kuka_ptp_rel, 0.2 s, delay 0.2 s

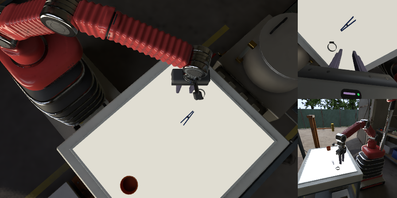R joints -31 48 59 -1 73 74, 636 370 44, 1 -1 -100, -67 -74 0, 42. Camera 756 62 992, -19 18 -97, 67 74 0

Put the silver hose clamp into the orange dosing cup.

; hold
